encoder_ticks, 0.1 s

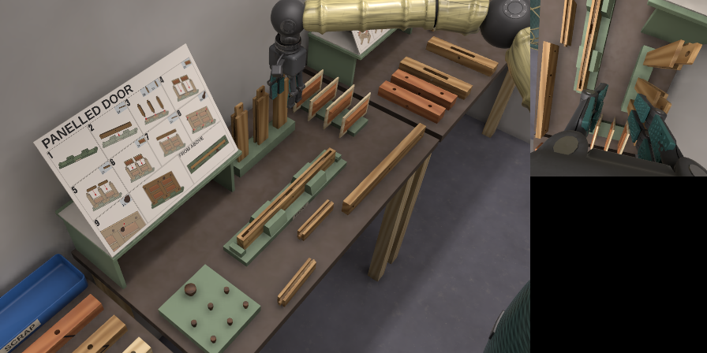R joints 121 35 56 75 -62 -83 -56, 892 -279 248, 0 1 -100, 100 -7 0, 46. Torso joints 561. Camera 285 661 1187, 38 -54 -75, -81 -58 0
3422,2446,2687,2897,1344,1103,1414,46,561

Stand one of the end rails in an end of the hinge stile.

3414,2427,2692,2788,1350,1058,1336,46,561
